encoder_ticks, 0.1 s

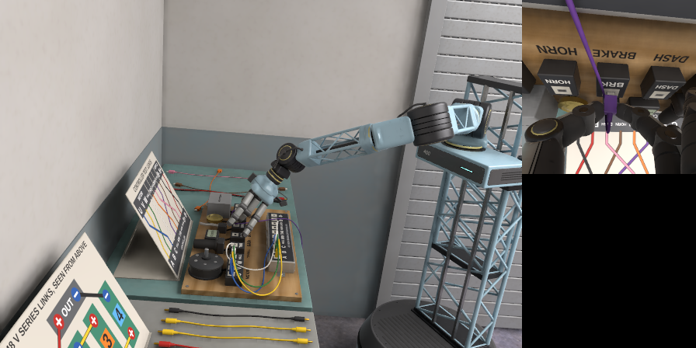R joints -36 82 -65 96 -60 -40 31, 909 -117 901, 58 -19 -80, 35 94 3, 11, tips 0 -17 175, 30 106 171, 0 17 177, -30 94 176. Torso joints 625. Base. Camera 1527 1372 1612, -40 -86 -32, -92 39 8
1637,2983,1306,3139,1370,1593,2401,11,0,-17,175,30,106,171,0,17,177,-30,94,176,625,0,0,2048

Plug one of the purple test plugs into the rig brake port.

1638,2985,1307,3138,1369,1594,2401,0,0,4,166,30,108,171,0,-17,159,-30,94,176,625,0,0,2048
